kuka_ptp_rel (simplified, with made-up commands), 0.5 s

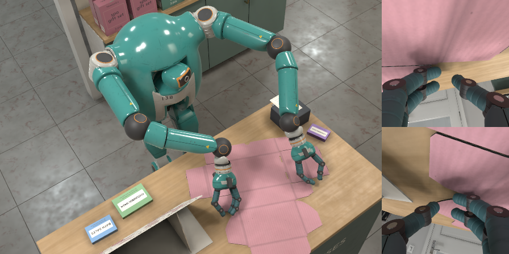R joints 95 27 -93 67 54 -73 -15, 664 -101 28, 59 -31 -75, 14 95 -28, 17, tips 0 -17 146, 12 18 148, -12 15 147. L joints 91 48 -100 68 57 -35 -38, 730 248 25, 71 2 -70, 17 97 20, 15, tips 0 18 146, 12 -14 146, -12 -16 146. Torso joints 482. Base. Camera 1313 -516 1459, -57 28 -77, 52 85 -8

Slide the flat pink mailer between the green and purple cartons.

R: PTP_REL {A1 0.43, A2 2.16, A3 -0.40, A4 3.40, A5 2.63, A6 -5.74, A7 -0.76}
R: GRIP(18.0)
R: SET_index({index_x 0.0, index_y -2.2, index_z -1.0})
L: PTP_REL {A1 1.64, A2 2.73, A3 0.19, A4 10.96, A5 -1.98, A6 -6.92, A7 4.46}
L: GRIP(19.4)
L: SET_index({index_x 0.0, index_y -1.9, index_z -0.3})
